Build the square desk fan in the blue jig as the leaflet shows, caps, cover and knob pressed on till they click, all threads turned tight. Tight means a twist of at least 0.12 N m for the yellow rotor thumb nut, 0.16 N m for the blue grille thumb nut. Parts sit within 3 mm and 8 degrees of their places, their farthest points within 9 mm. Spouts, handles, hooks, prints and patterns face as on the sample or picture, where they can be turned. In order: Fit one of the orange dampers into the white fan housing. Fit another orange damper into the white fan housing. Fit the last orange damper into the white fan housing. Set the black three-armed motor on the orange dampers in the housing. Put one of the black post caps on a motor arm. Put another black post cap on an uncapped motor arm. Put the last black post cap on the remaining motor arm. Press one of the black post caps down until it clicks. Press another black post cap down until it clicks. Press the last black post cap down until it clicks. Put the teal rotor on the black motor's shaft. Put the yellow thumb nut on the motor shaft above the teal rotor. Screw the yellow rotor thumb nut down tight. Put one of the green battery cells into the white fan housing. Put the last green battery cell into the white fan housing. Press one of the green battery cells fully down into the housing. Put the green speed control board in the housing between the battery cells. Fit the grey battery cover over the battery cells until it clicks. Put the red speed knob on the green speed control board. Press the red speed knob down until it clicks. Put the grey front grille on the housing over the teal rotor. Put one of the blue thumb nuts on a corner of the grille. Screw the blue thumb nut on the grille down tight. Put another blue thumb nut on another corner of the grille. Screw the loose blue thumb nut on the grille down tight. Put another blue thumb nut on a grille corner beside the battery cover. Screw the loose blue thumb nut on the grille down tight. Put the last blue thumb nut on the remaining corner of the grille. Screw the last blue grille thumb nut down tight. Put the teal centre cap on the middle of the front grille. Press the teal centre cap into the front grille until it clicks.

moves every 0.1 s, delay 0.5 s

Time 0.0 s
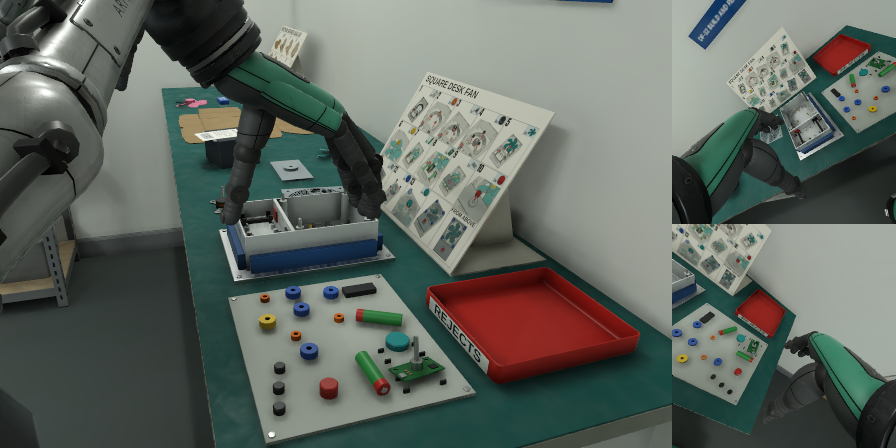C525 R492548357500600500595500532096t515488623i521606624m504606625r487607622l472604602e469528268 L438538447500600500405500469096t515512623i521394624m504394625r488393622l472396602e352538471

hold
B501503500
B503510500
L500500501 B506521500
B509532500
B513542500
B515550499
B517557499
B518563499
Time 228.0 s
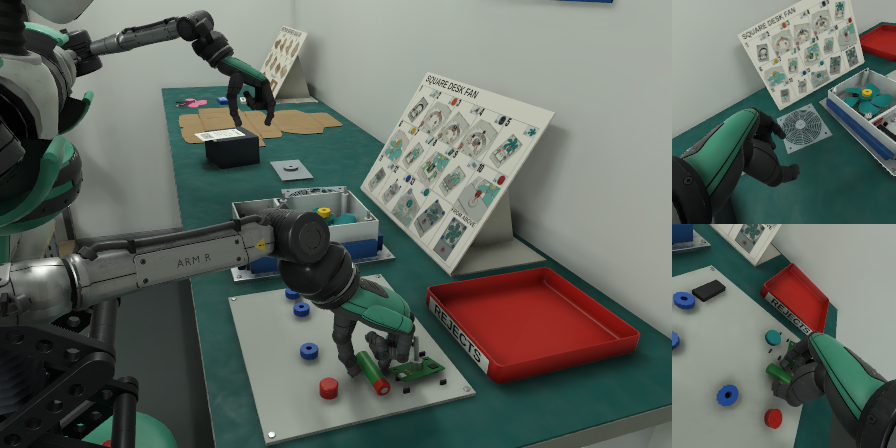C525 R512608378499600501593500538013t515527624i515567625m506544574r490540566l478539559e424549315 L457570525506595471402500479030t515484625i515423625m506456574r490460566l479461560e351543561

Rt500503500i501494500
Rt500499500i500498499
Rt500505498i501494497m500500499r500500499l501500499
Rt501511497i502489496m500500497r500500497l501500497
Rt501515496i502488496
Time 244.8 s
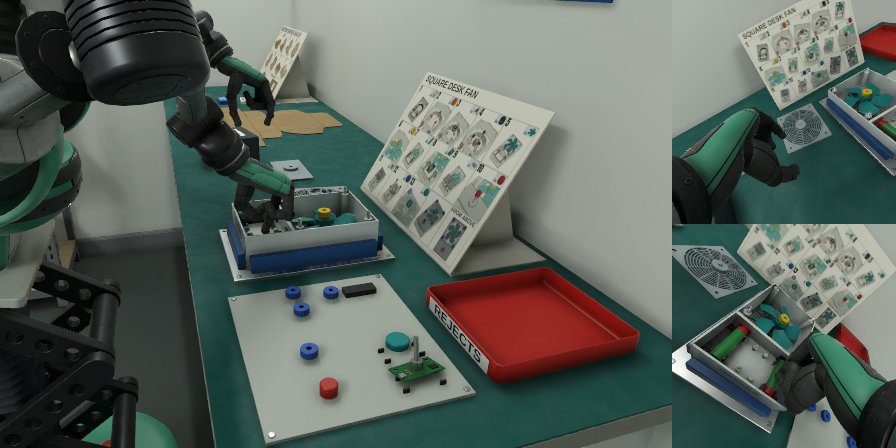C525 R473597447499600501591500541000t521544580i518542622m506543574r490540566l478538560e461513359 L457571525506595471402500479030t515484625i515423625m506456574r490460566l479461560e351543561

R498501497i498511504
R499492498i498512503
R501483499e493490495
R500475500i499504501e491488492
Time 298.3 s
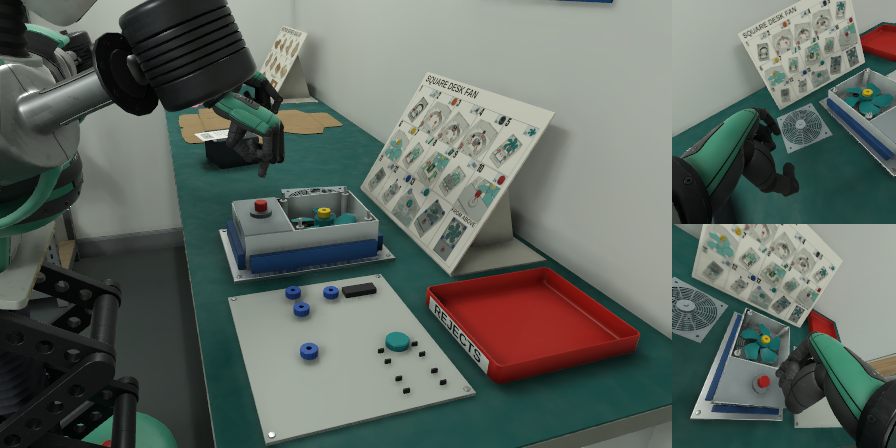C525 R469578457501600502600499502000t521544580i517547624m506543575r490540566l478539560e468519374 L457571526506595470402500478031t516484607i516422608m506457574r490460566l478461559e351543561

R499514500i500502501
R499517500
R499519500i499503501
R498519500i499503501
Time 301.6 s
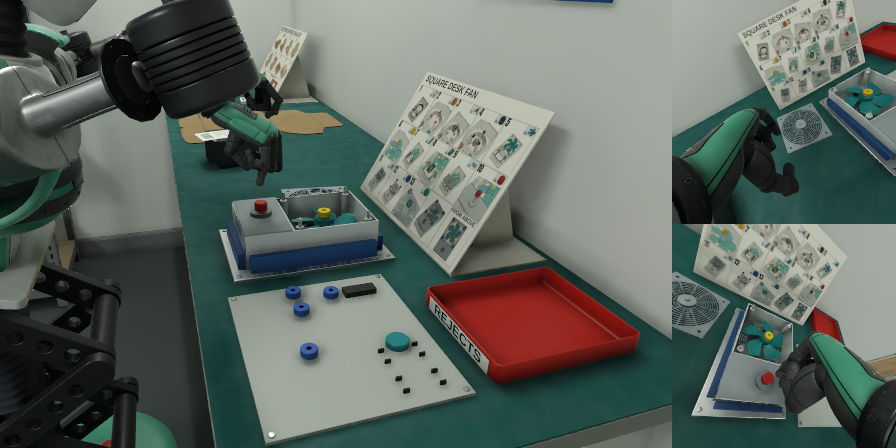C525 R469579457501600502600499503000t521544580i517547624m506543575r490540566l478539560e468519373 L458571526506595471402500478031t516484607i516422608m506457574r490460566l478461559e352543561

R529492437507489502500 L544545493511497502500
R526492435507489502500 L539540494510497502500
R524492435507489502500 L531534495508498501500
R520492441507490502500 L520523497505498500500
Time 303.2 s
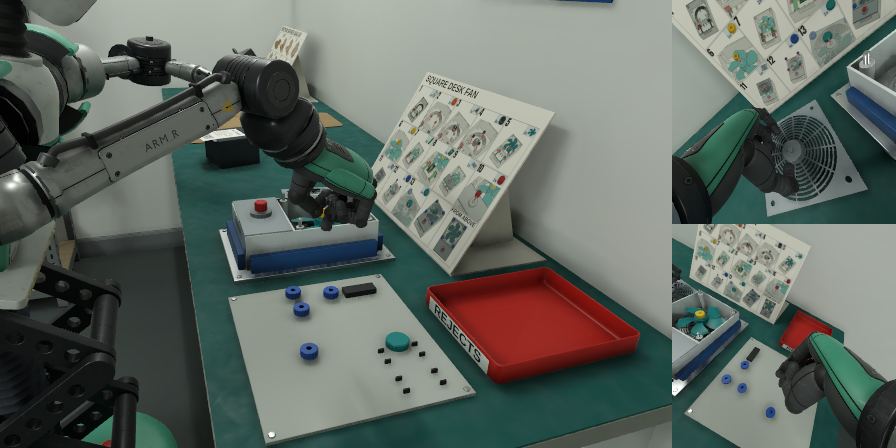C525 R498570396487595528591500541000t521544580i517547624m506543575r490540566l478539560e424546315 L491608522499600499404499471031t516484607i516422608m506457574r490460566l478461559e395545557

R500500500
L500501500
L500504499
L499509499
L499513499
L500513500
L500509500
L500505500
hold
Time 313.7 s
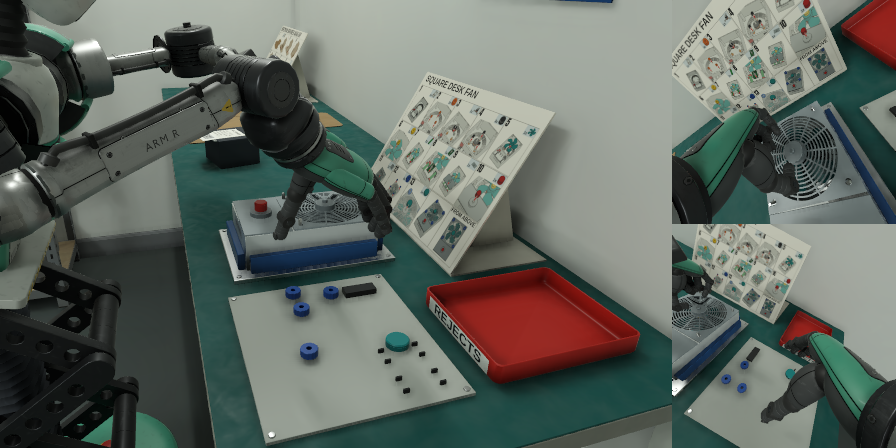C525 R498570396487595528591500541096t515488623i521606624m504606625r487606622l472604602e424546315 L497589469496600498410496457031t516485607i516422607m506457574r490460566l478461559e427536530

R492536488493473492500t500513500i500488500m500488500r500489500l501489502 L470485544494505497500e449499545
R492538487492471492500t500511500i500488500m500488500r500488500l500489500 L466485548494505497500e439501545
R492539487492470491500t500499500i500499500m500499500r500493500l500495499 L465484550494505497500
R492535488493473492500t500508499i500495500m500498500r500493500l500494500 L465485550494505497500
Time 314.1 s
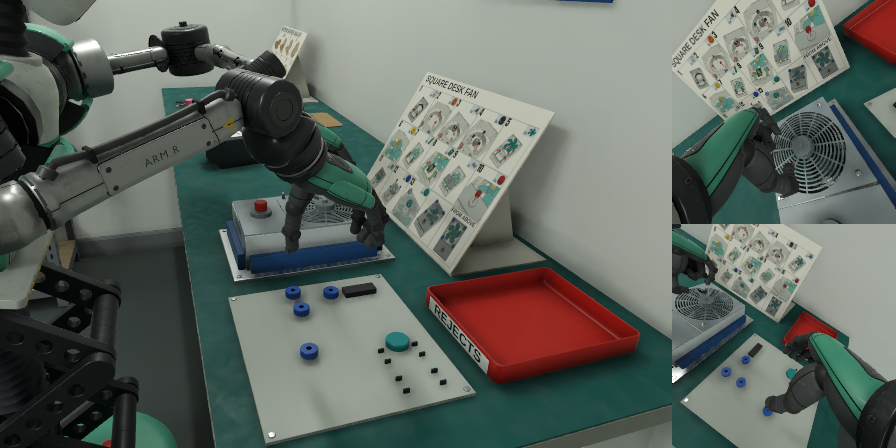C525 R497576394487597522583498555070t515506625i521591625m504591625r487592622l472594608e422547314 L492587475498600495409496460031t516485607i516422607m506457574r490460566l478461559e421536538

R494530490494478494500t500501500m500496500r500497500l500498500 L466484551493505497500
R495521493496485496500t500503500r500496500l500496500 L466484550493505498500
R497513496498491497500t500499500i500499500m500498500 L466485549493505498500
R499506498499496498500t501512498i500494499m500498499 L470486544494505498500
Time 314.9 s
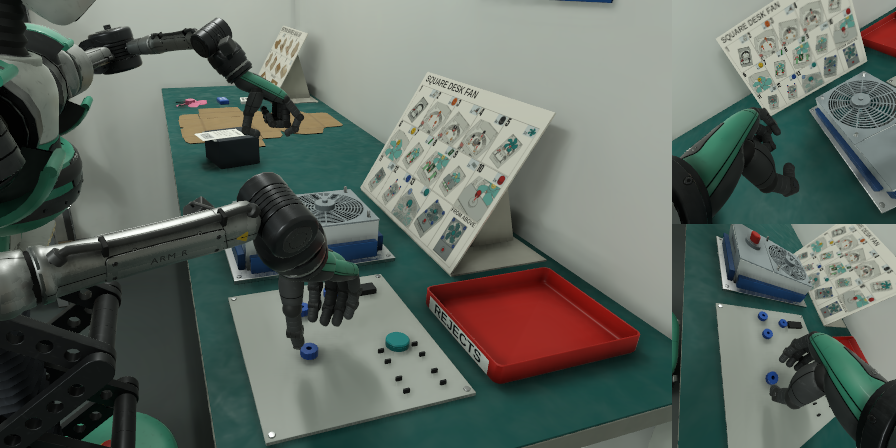C525 R493601385499600501535499594039t515520624i520574625m504574625r487573622l472575609e419549313 L466574513505597476404499473031t516485607i516422607m506457574r490460566l478461559e368541563

R500500500
hold
hold
L500500500
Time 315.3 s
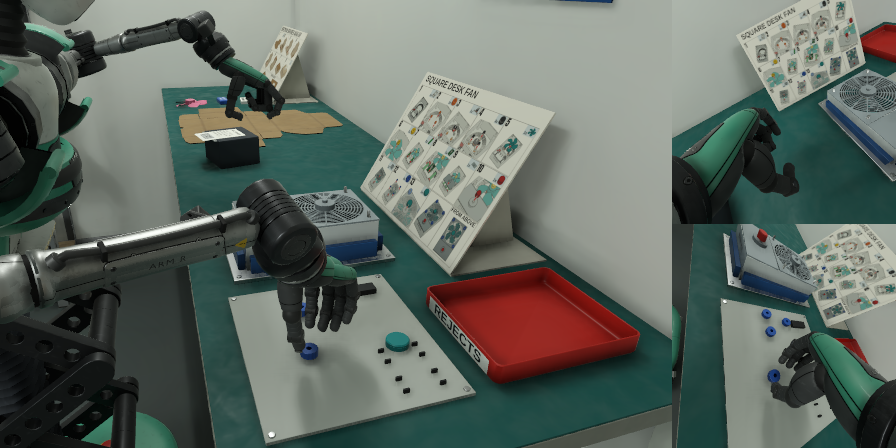C525 R493601385500600501534499594032t515525624i521571625m504572625r487573622l472575609e419549313 L458570525507595471402500478031t516485607i516422607m506457574r490460566l478461559e352543561

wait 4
R500502500
R500504501
R499508501
R499511501500500501500
R499512500
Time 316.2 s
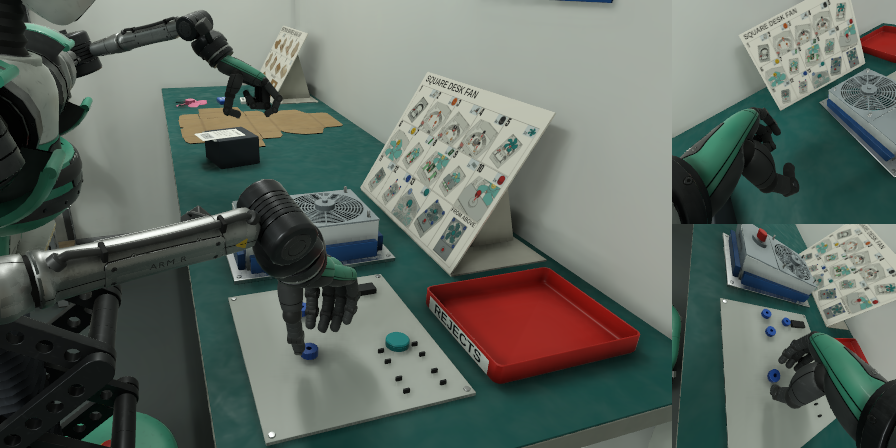C525 R493602385500600501534499594036t515521625i521572626m504572626r487573622l472575609e419549313 L457570526507595470402500478031t516485607i516422607m506457574r490460566l478461559e351543561

R500511500
R500508500
R500504500
R500501500
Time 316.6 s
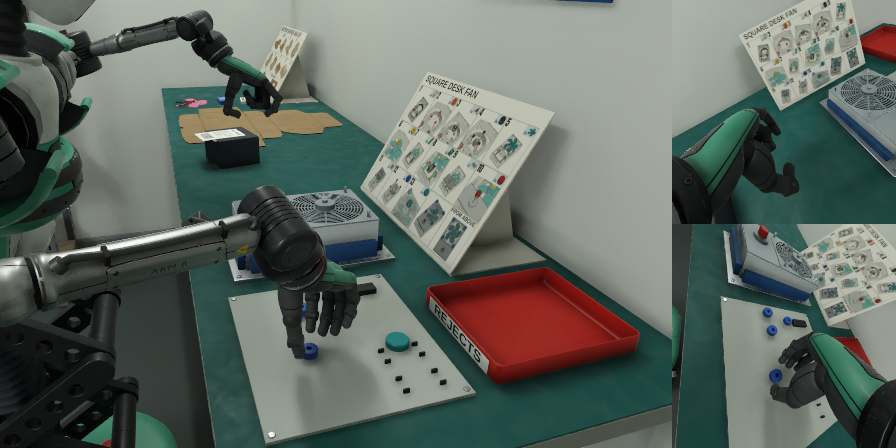C525 R492604386500600501534500594036t515521625i521572626m504572626r487573622l472575609e419549313 L457570526507595470402500478031t516485607i516422607m506457574r490460566l478461559e351543561

Rm500500499
Ri500500499
hold
Rt500504500i500496500m500497500r500497500l500497500
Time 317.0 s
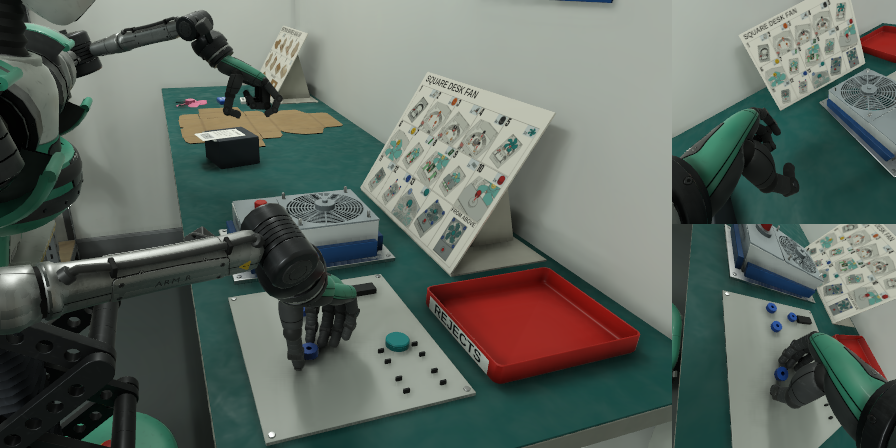C525 R493608386499600501534500594036t515521625i521572626m504572626r487573622l472575609e420549314 L457570525507595470402500478031t516485607i516422607m506457574r490460566l478461559e351543561

Rt500506499m500496500r500494500l500495500
Ri500496500m500496500l500495500
Rt500505500i500494500m500496500r500494500l500495500
Ri500494500m500496501r500494500l500495500
Ri500495500m500496500r500494500l500495500
Rt500504500i500494500m500495500r500494500l500495500
Rt500504500i500494500m500495500r500494500l500495500
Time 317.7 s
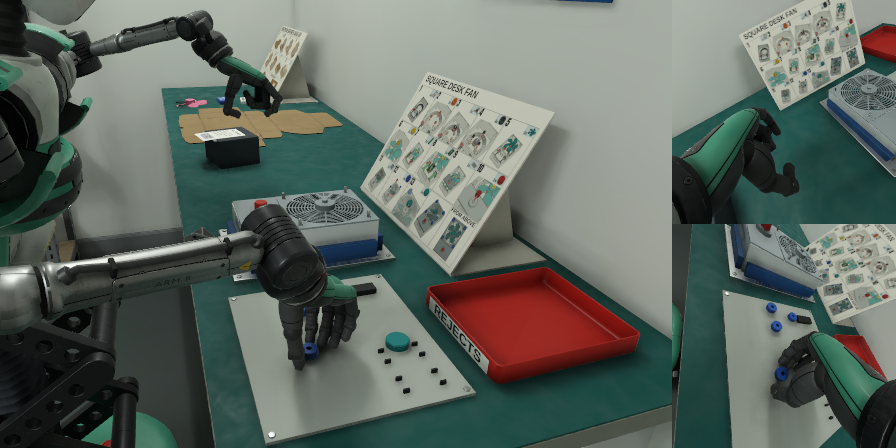C525 R493608386499600501534500594029t515525624i521569626m504569625r487569622l472571609e420549314 L457570526507595470402500478031t516485607i516422607m506457574r490460566l478461559e351543561

Rt500500499i500496500m500495500r500494500l500495500
Rt500503499i500497499m500500499r500497500l501495500
Rt501509498i500496498m500500499
Rt501514497i500494498m500499499
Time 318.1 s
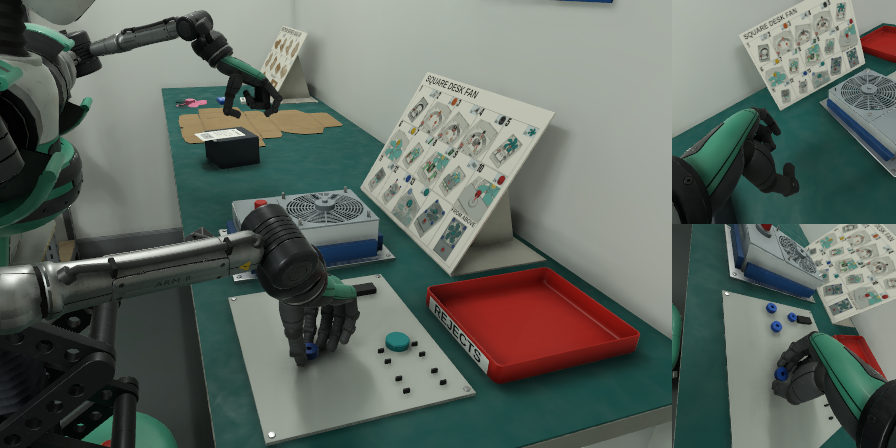C525 R493608386499600501534500594020t515529624i521564626m504564625r487562622l472565609e420549314 L457570526507595470402500478031t516485607i516422607m506457574r490460566l478461559e351543561

hold
R500499500i500492498m500496499
R500497500m501495498
R500492503t502509498i499493498
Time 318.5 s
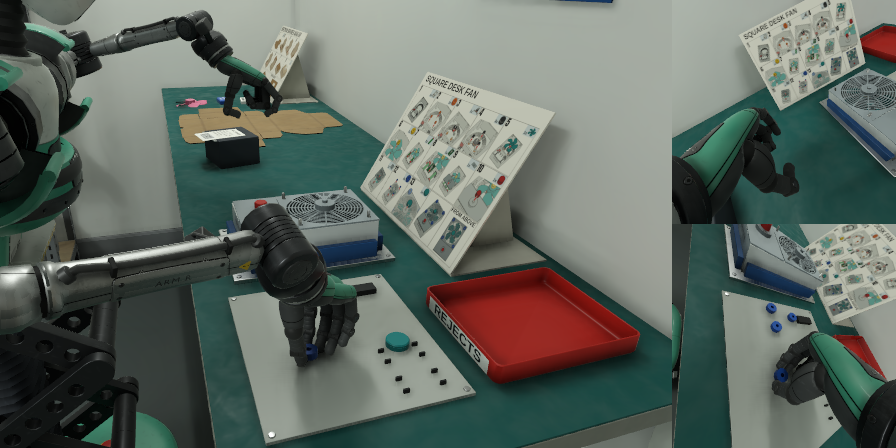C525 R493608386499600501534499594018t515528624i521561626m504561626r487556622l472560609e420549314 L457570526507595470402500478031t516485607i516422607m506457574r490460566l478461559e351543561

R501487508t502507498i499494498m500496498
R502483519m500497499
R503481530t501508498
R505480543t501509498i500495499
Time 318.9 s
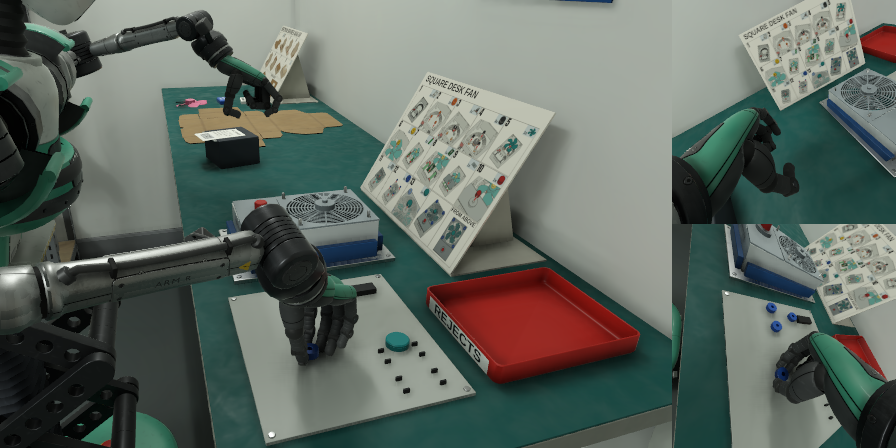C525 R493608386499600501534500594015t515532624i521561626m504563626r487556622l473558609e420549314 L457570526507595470402500478031t516485607i516422607m506457574r490460566l478461559e351543561

R507481552
R507482559
R507482561e546479527
R507482562t501510497i499493498m500496499
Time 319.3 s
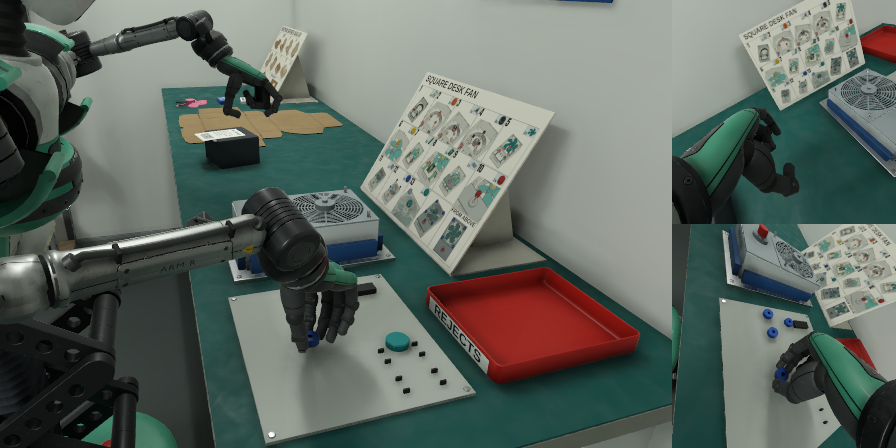C525 R493602391499600501534500594016t515531624i521561626m504562625r487556622l473558609e424548315 L457570525507595471402500478031t516485607i516422607m506457574r490460566l478461559e351543561

R508481562500500499500t501511497
R507483563t501512496
R507484562i500492497m500496498
R507485562t501511497e531481548
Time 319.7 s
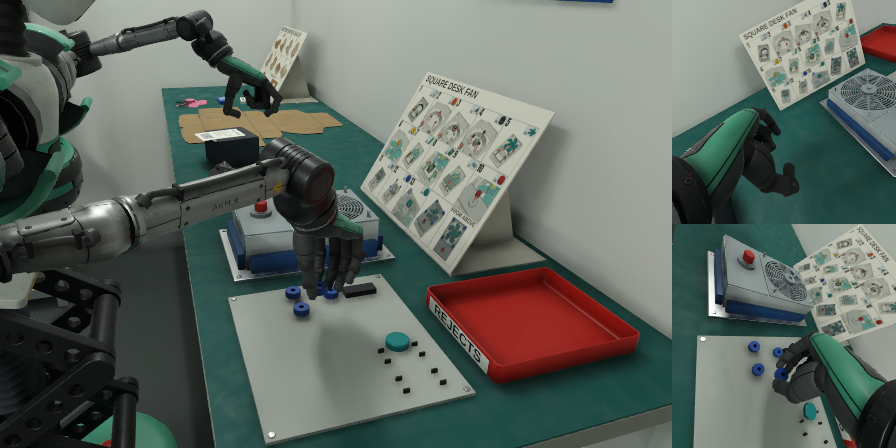C525 R495596409499600500534500594016t515531624i521561626m504562625r487556622l473558609e437544320 L457570525507595471402500478031t516485607i516422607m506457574r490460566l478461559e351543561

R507487562e527481552
R508489563 L500500500499500500500
R508493562
R508498560
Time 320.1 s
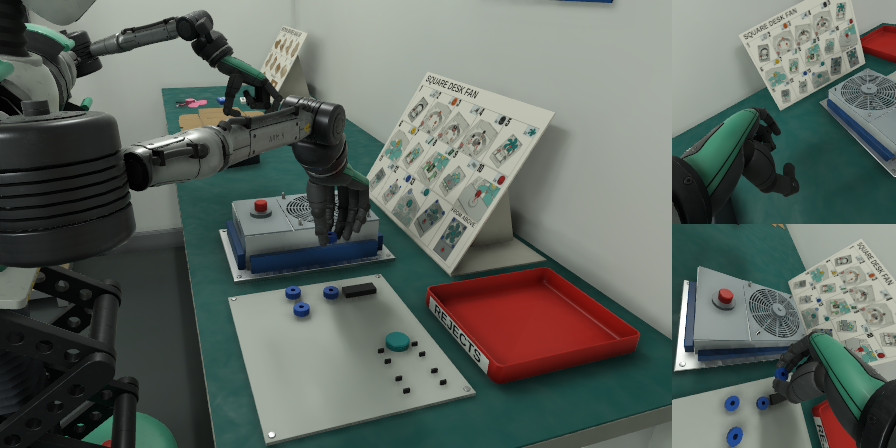C525 R498589434499600499533501594015t515531624i521561626m504562626r487556622l473558609e455535336 L457570525507595471402500478031t516485607i516422607m506457574r490460566l478461559e351543561

R507502555e510499551
R505505544e506501543
R504506531e503503530
R503507517e502504518
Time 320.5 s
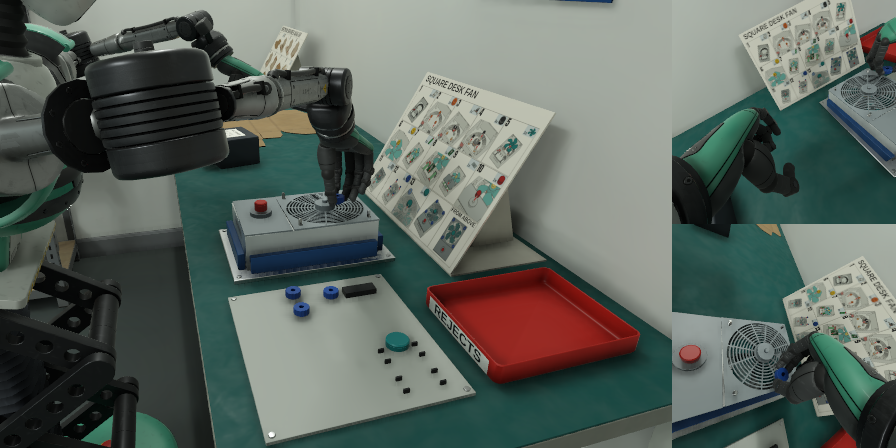C525 R501584459499600499533501594015t515531624i522560625m504562625r487556622l473558609e466528357 L457570525507595470402500478031t516485607i516422607m506457574r490460566l478461559e351543561

R503505508t502510498i499495499
Rt502508498m501497499
hold
hold
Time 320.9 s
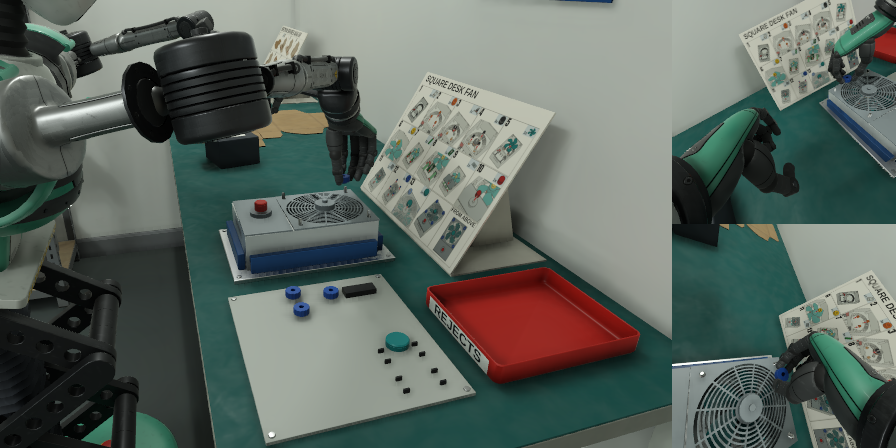C525 R504584482499600499533502594015t515531624i522560625m504562625r487556622l473558609e471527379 L457570526507595470402500478031t516485607i516422607m506457574r490460566l478461559e351543561

Rm500497499
hold
hold
hold
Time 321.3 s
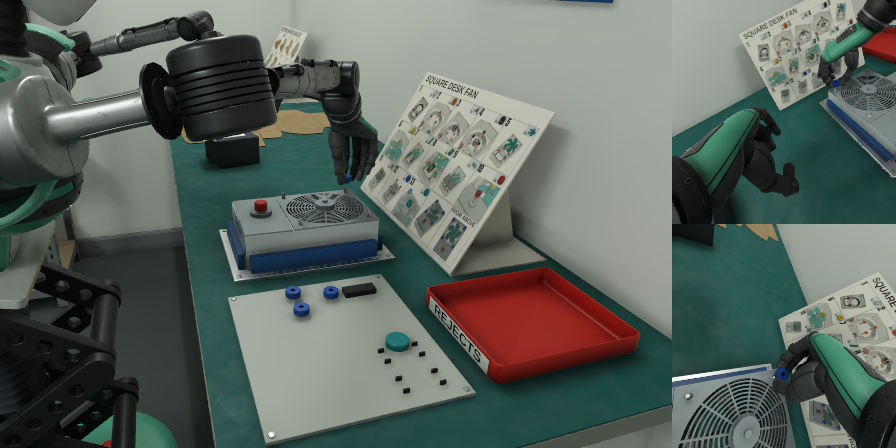C525 R505586487499600499534501594016t515531624i521561626m504562625r487556622l473558609e472529384 L457570525507595470402500478031t516485607i516422607m506457574r490460566l478461559e351543561

hold
R500500499
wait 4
R500500501
R500502502
R500505502
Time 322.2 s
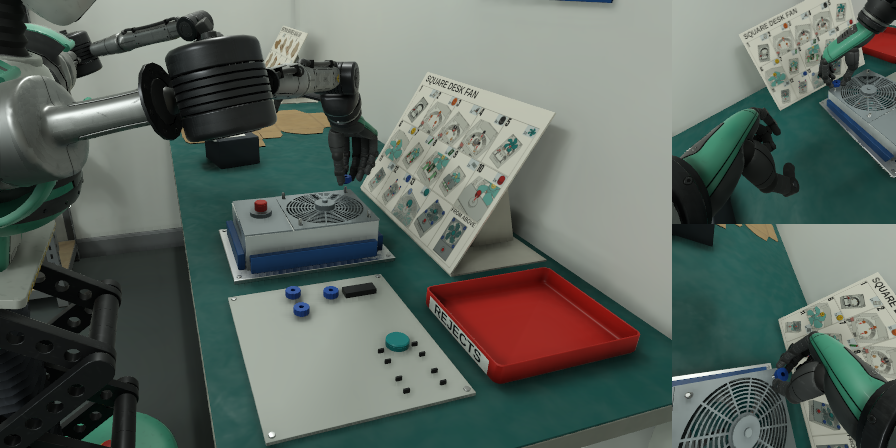C525 R505586486499600499534501594016t515531624i521561626m504562625r487556622l473558609e472529384 L457570526507595470402500478031t516485607i516422607m506457574r490460566l478461559e351543561

R500506501
R500506500
R500505500
hold
R500502500
hold
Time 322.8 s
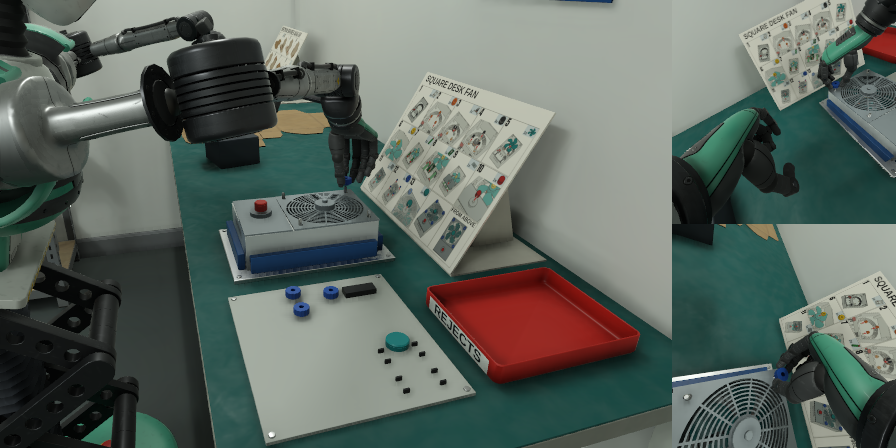C525 R505587487499600499534501594016t515531624i521561626m504562625r487556622l473558609e472529384 L457570526507595470402500478031t516485607i516422607m506457574r490460566l478461559e351543561

hold
hold
Rt501504499i500497499m500498499
Rt501500500i500499500m500499500
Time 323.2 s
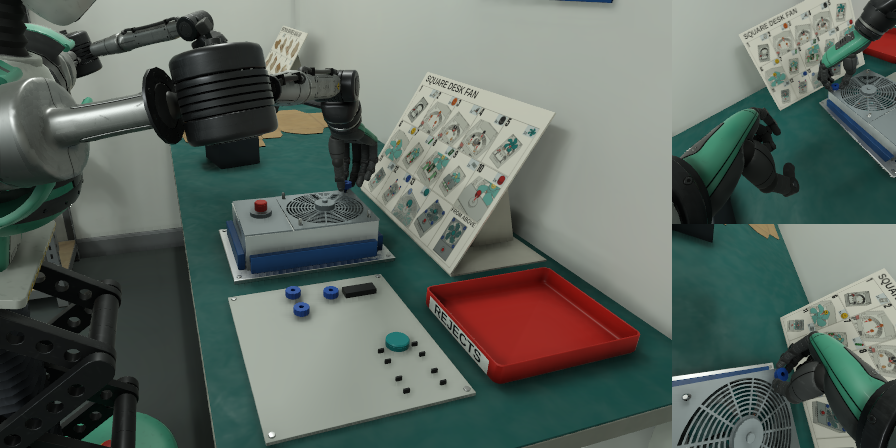C525 R505589487499600499534501594016t515531624i521561626m504562625r487556622l473558609e472530384 L457570526507595470402500478031t516485607i516422607m506457574r490460566l478461559e351543561

Rt500499500i500501500m500501500r500501500l500501500
Rt500499500i500502500m500502500r500502500l500502500
Rt500498500i500503500m500503500r500503500l500503500
Rt500497500i500503500m500503500r500504500l500504500
Rt500496500i500506500m500504500r500509500l500509500
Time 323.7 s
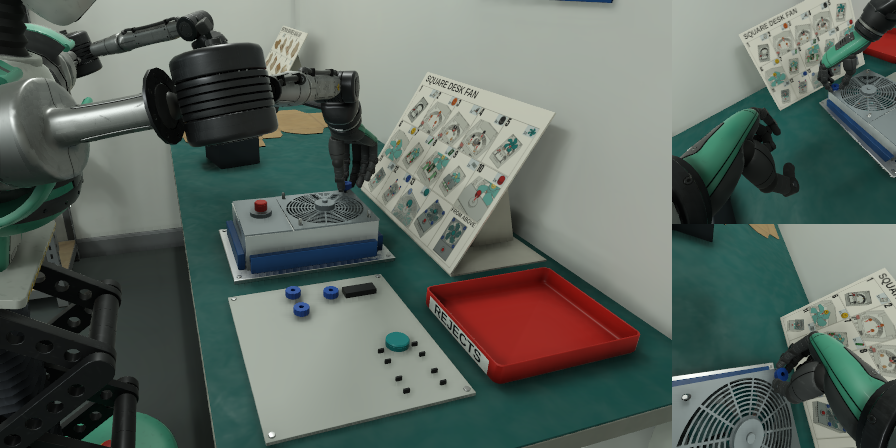C525 R505589487499600499534501594016t516531624i521561626m504562625r487556622l473558609e472530384 L457570526507595470402500478031t516485607i516422607m506457574r490460566l478461559e351543561

Rt499498500i500504499r500510500l500509500
Rl500507500
hold
R488500502
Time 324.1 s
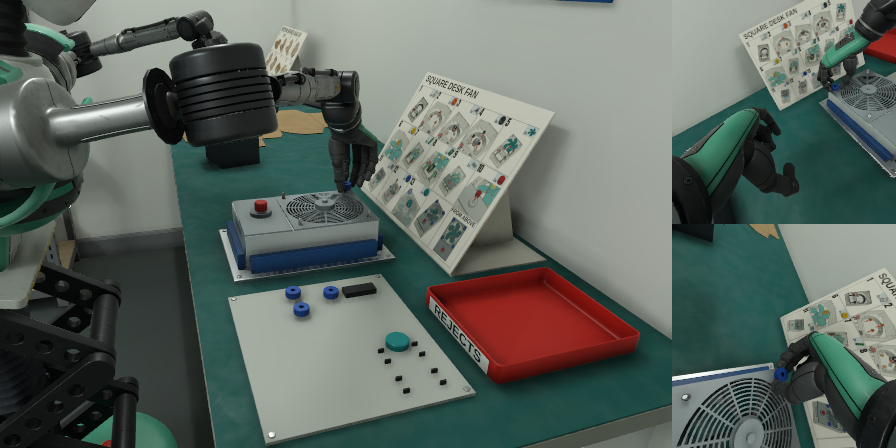C525 R505589487499600499534501594021t516528625i521564626m504565625r487558622l473560609e472530384 L457570525507595470402500478031t516485607i516422607m506457574r490460566l478461559e351543561

R468501508i500499500
R466502506
R486501497e498493494
R515500487
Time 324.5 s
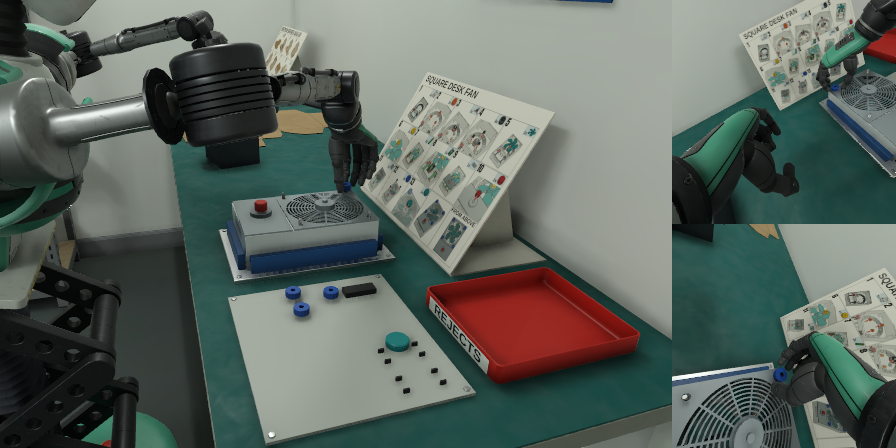C525 R505589487499600499534501594028t515525625i521568625m504568625r487568622l473570609e472530384 L457570525507595470402500478031t516485607i516422607m506457574r490460566l478461559e351543561

R539499483
R545501485r500497499
R538501492
R514501502
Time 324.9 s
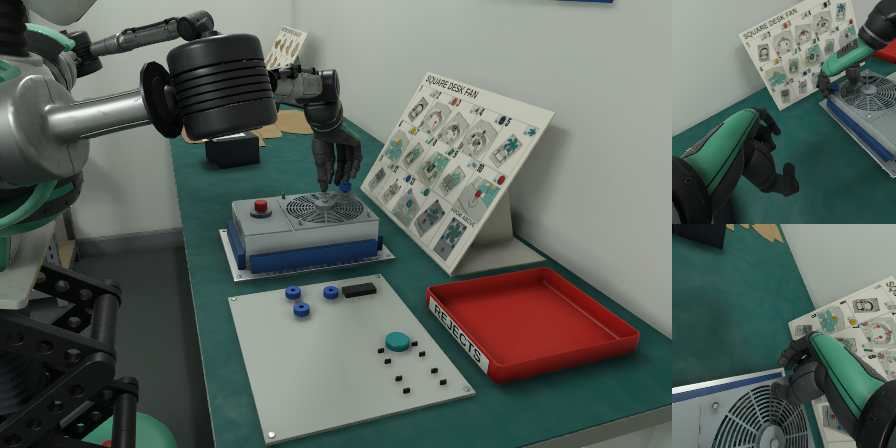C525 R495590489499600499534501594027t515525625i521568625m504568625r487569622l473570609e472527384 L457570526507595470402500478031t516485607i516422607m506457574r490460566l478461559e351543561

R484499513i499499500e499494508
R463499516e497485505
R455499514e496483502
R466500504e497488497
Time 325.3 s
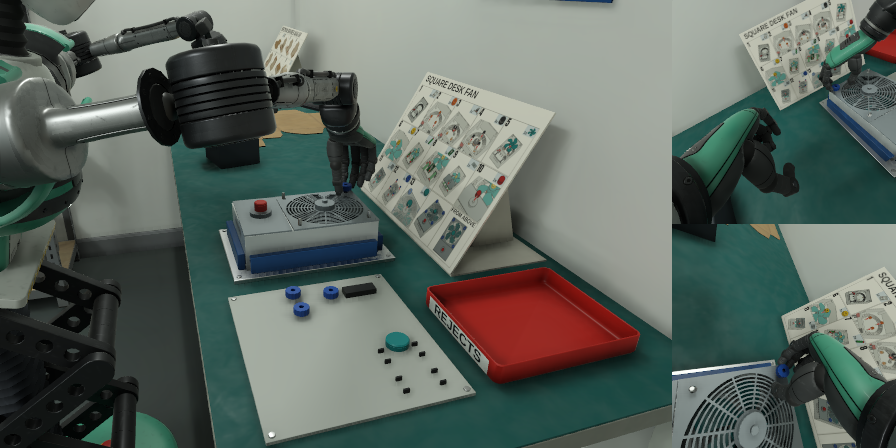C525 R508590484499600500533501594029t515525625i522570626m504569626r487569622l473570609e473532383 L457570526507595470402500478031t516485607i516422607m506457574r490460566l478461559e351543561

R489500494
R516501486
R538500483
R546500485
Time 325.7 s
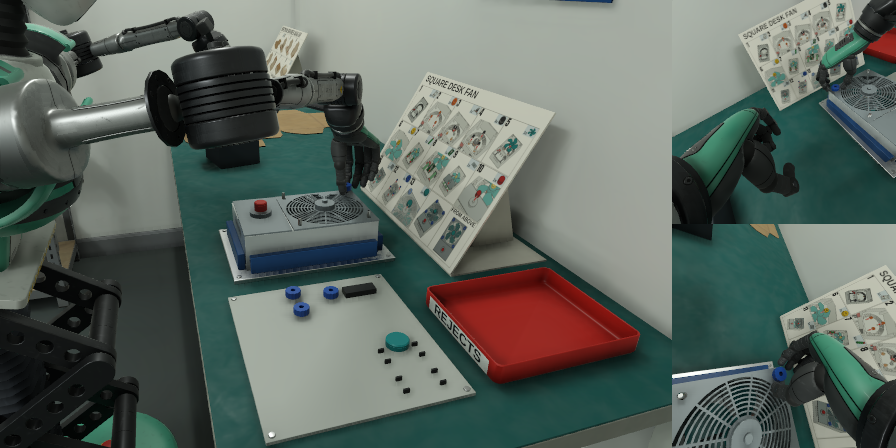C525 R504590488499600500534501594028t515525625i521568625m504568625r487568622l473570609e472530385 L457570525507595470402500478031t516485607i516422607m506457574r490460566l478461559e351543561

R538501492
R514500502
R484499513e499493509
R463499517e497485506
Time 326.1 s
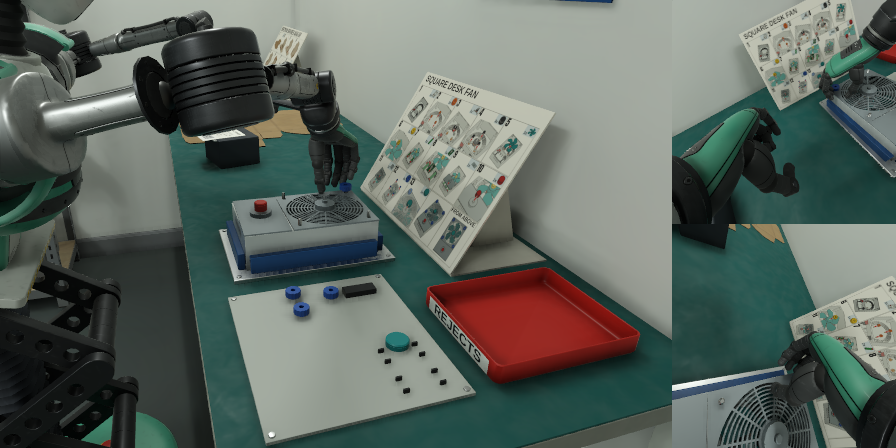C525 R497590487499600500533500594028t515525625i521568625m504568625r488571622l473570609e472528383 L457570526507595470402500478031t516485607i516422607m506457574r490460566l478461559e351543561

R455499514e496483502
R466499504e497488496
R489500493e499495493
R516501486
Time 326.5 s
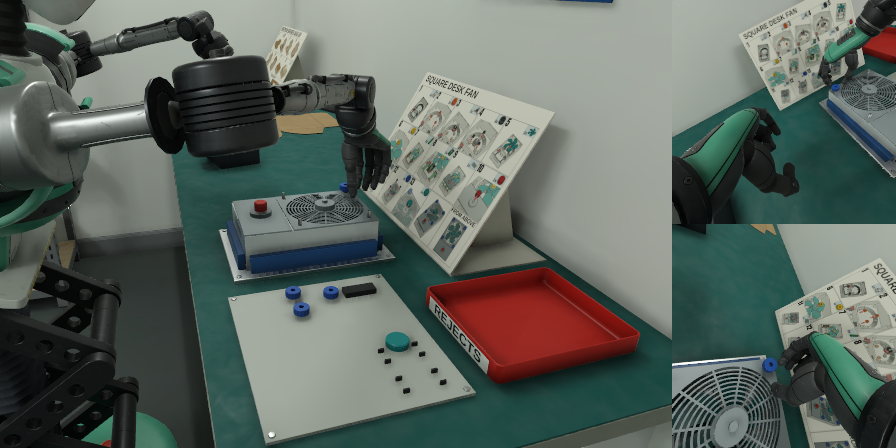C525 R511590484499600500534501594028t515525625i521568626m504568625r488568622l473570609e473533384 L457570525507595470402500478031t516485607i516422607m506457574r490460566l478461559e351543561

R539500484
R546500485
R538501492
R514500502
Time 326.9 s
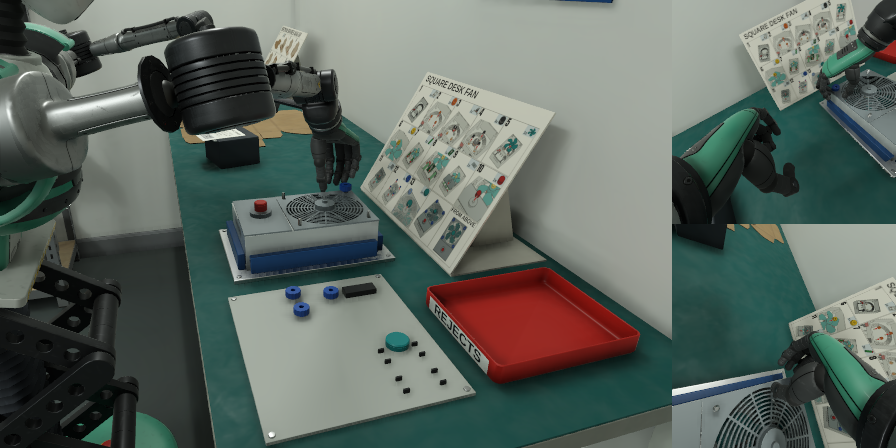C525 R495590489500600499534501594028t515525625i521568626m504568625r488568622l473570609e471527384 L457570526507595470402500478031t516485607i516422607m506457574r490460566l478461559e351543561

R484500513e499494509
R463499517e497486506
R454499514e496483502
R466499504e497487498
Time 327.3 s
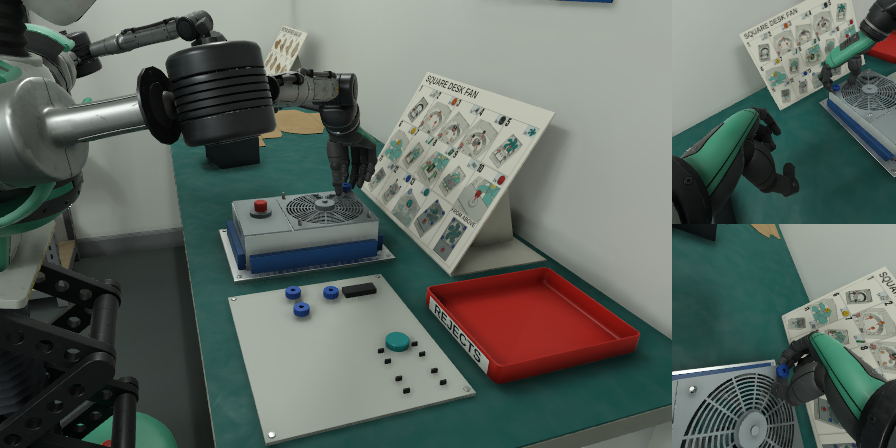C525 R508590484499600500533501594029t515525625i521570626m504569626r488568622l473570609e473532383 L457570526507595470402500478031t516485607i516422607m506457574r490460566l478461559e351543561

R489500493
R517500486
R538500483
R546500485
